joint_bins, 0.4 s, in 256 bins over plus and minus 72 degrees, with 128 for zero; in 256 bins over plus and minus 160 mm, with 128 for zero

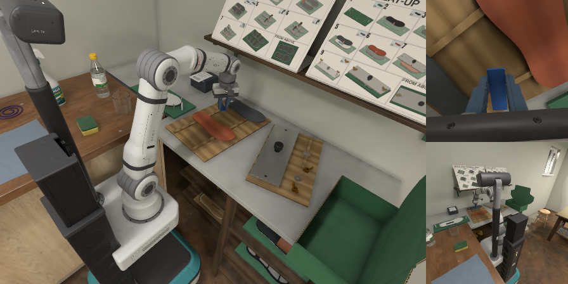R joints -3 14 97 5 65 -55, 567 46 82, 8 8 -99, -83 56 -2, 23. Torso joints 345. Base. Camera -182 -516 711, 57 46 -68, 68 -73 8

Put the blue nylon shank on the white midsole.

109 124 131 128 128 131 28 128 128 128 128
